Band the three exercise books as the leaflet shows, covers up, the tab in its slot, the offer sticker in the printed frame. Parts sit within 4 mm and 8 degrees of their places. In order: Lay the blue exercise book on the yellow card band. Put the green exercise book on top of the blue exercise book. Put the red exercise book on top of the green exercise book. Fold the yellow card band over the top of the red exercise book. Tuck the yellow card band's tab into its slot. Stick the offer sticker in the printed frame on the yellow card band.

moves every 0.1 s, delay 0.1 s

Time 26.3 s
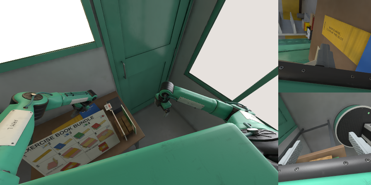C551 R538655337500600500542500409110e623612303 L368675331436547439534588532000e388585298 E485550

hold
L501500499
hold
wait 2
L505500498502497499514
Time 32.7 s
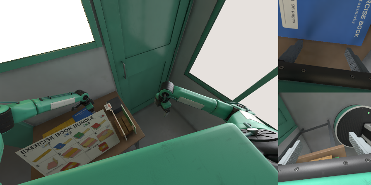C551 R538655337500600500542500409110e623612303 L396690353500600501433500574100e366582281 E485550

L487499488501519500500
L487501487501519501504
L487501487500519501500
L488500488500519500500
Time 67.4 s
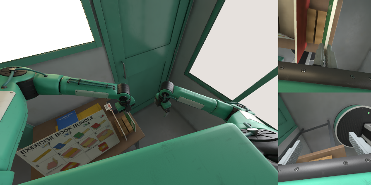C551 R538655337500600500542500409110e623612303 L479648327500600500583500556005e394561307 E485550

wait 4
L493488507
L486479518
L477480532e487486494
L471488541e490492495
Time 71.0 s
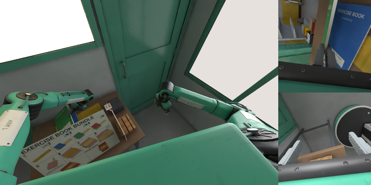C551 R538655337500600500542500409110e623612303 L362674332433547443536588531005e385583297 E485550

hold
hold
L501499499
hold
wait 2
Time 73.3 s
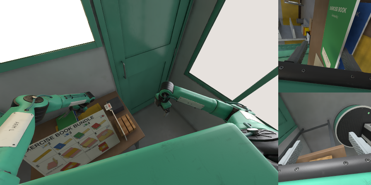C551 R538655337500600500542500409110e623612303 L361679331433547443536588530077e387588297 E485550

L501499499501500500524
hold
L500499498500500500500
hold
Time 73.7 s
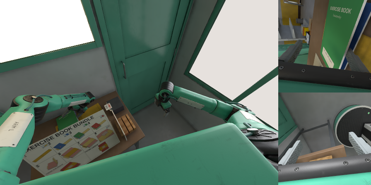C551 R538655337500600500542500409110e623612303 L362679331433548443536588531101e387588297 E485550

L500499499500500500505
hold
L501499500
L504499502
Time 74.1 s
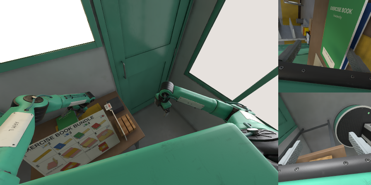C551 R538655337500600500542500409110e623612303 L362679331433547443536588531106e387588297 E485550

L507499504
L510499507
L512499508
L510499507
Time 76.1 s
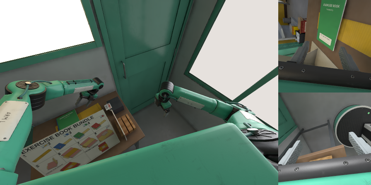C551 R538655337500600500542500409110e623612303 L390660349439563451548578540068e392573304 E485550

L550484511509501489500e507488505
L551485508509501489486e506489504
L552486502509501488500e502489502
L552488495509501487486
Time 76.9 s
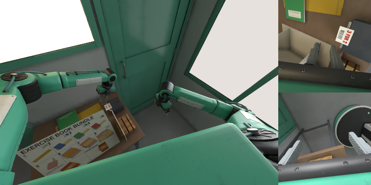C551 R538655337500600500542500409110e623612303 L433649351464590474572544553026e391565305 E485550

L539497462508501488500e486500492
L536498459508501488500e484503490
L532501456507501488500e484508489
L528502453507501489500e485509489
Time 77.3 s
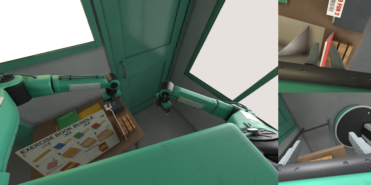C551 R538655337500600500542500409110e623612303 L450647337480597486579524557026e385564301 E485550

L525503451507501489500e486509489
L524503452506501490500
L519503461504501492500
L513501472503500494500
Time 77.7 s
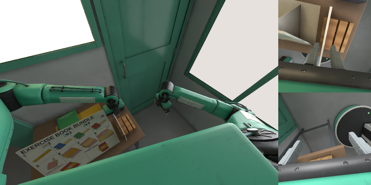C551 R538655337500600500542500409110e623612303 L462648318494600497582506557026e379568297 E485550

L507500485
L502500494
hold
hold
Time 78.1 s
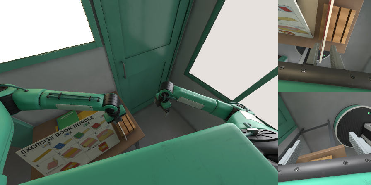C551 R538655337500600500542500409110e623612303 L466649311500600500582501557026e378570296 E485550

hold
hold
L499508499
L500517499501501500500
L500524498
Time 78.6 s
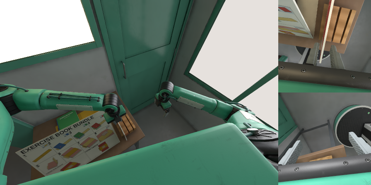C551 R538655337500600500542500409110e623612303 L466650311499600499582501557026e378571296 E485550

L500527498e504514500
L499522499500500499500
L499515498
L499507499
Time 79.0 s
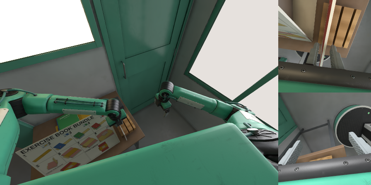C551 R538655337500600500542500409110e623612303 L466661310500600500583500556026e380577296 E485550

hold
hold
L500499499500500500474
hold
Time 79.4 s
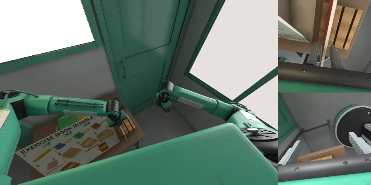C551 R538655337500600500542500409110e623612303 L466663311500600500583500556026e380578295 E485550

hold
hold
L499498498
L499493499
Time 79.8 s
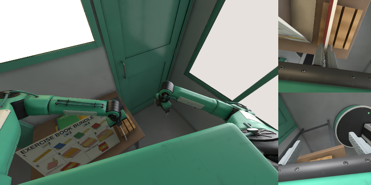C551 R538655337500600500542500409110e623612303 L466663311500600500583500556005e380578295 E485550

L500486499
L500476499
L500469499
L499472499e498481502
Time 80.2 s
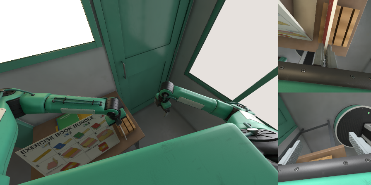C551 R538655337500600500542500409110e623612303 L466656311500600500583500556005e379576295 E485550

L499480499
L500490499
hold
hold
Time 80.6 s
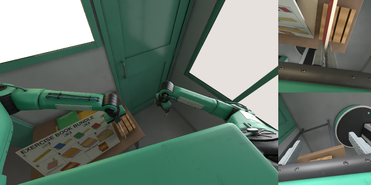C551 R538655337500600500542500409110e623612303 L466649311500600500583500556005e378570296 E485550

hold
L496486503
L492475510
L483477524
L475487536
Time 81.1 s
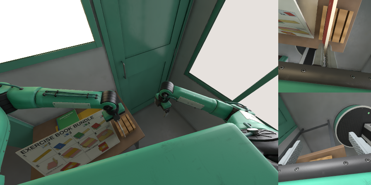C551 R538655337500600500542500409110e623612303 L465644313500600500583500556005e376567295 E485550

L470493543
L469495545e492490494
L469496545501500501500
L469496543
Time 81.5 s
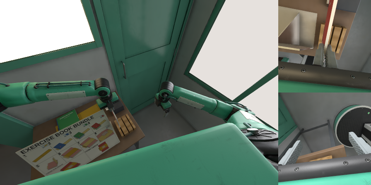C551 R538655337500600500542500409110e623612303 L453640330501600499583500556005e372563291 E485550

L468498537499500503500
L465500528497500505500
L460505513495499509500
L456510499492498512500e502496502
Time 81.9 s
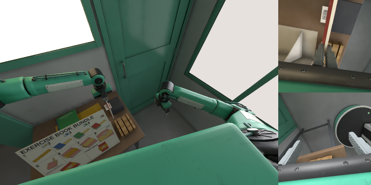C551 R538655337500600500542500409110e623612303 L439639346497600497583504556005e371561291 E485550

L454514490490498515500
L454515487490498516500
L454517485490499516500
L454517485489499516500
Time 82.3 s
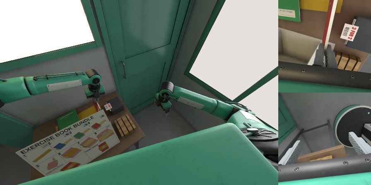C551 R538655337500600500542500409110e623612303 L420645344478596484578527556005e371561291 E485550

L455518486489498516500e508506507
L455519486489498516500e508507506
L455519486489498516500e509510507
L455521485489498516500
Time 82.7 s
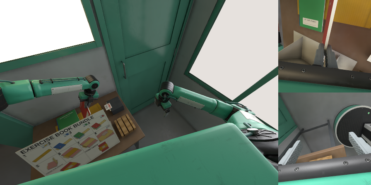C551 R538655337500600500542500409110e623612303 L401654338458585468568553551005e372563292 E485550

L456522486489498516500
L456522487488498516500
L456524486488499515500
L458524486489499515500
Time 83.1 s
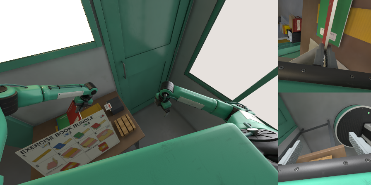C551 R538654337500600500542500409110e623612303 L382662332443567453552574542005e376570294 E485550

L466519489492499512500e516523506
L476514492494499509500
L488506496497500505500
hold
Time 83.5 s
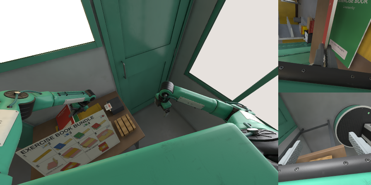C551 R538655337500600500542500409110e623612303 L368671328434549444538587532005e381580296 E485550

hold
L500499499
L500500499
L500505499499500501500
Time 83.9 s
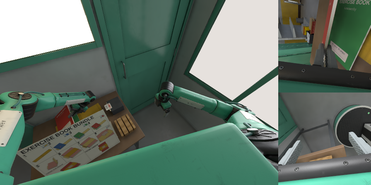C551 R538655337500600500542500409110e623612303 L367672328433548443536588531005e382581296 E485550

L501511499
L501512499499500501500
L501510499500500501508
L500505498
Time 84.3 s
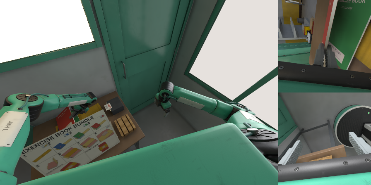C551 R538655337500600500542500409110e623612303 L367676328433546443535589530005e384585296 E485550

L500502498500500500521
L499500499
hold
hold
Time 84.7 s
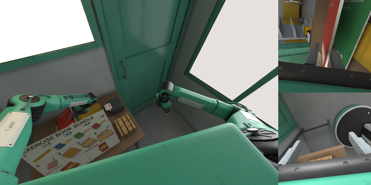C551 R538655337500600500542500409110e623612303 L367678328433546443535589530027e385586296 E485550

L500499499500500500525
hold
hold
hold
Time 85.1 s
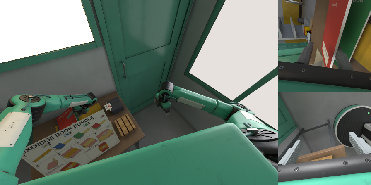C551 R538655337500600500542500409110e623612303 L367678328433546442535589530052e385586296 E485550

L500499498500500500525
hold
hold
hold
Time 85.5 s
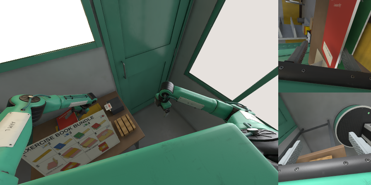C551 R538655337500600500542500409110e623612303 L367678328433546442535589530077e385586296 E485550

L500498499501500500523
hold
L500499499500500500500
hold
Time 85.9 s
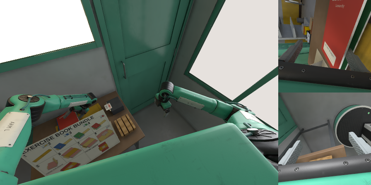C551 R538655337500600500542500409110e623612303 L367678328433547443535588531100e385586296 E485550

L500499499500500500506
hold
L501499500
L504499502
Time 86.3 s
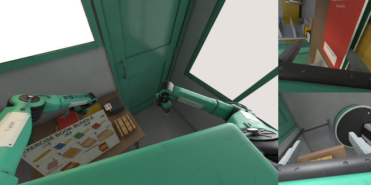C551 R538655337500600500542500409110e623612303 L367678328433546443535589530106e385586296 E485550

L508499505
L510499507
L512499508
L509499506
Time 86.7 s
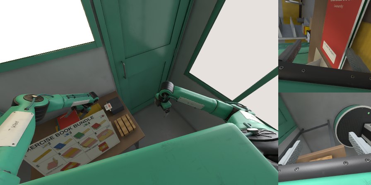C551 R538655337500600500542500409110e623612303 L370678331433546443535589530106e388587298 E485550

L507499504
L503499501
L501499500
hold
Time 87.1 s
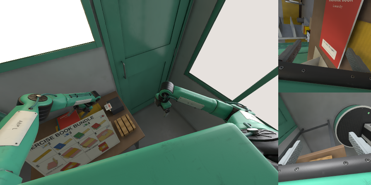C551 R538655337500600500542500409110e623612303 L373678333433546443535589530106e391588299 E485550

hold
L500487499e498491503
L501475499500499500500e492480501
L505473499502496498500e489480500
L511481498504492496500e491487498
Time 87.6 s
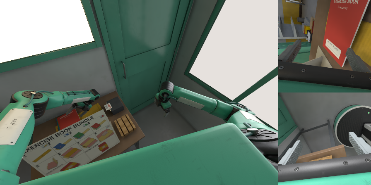C551 R538655337500600500542500409110e623612303 L373671333433547442535588531106e389584299 E485550

L517493498507488494500e494496498
L521503499508485493500e498503498
L523510499508484493500e501508498
L523509500509483493500
